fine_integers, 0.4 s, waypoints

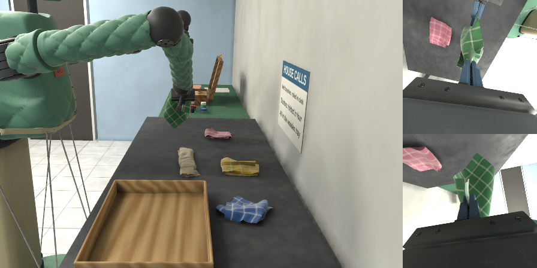R 628 281 1063, -4 84 -53, -100 -7 -2, 2. L 616 367 1240, 0 0 -100, -100 -9 0, 3. Base. Camera 720 -1458 1431, 0 96 -29, 100 0 2
62793,28087,106273,-16753,15503,9034,192,61596,36657,123984,23237,-21129,-59,251,0,0,0

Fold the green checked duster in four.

62308,25085,106773,-17844,17074,7960,4,62599,36162,122484,23292,-21055,-53,0,24,-36,-4
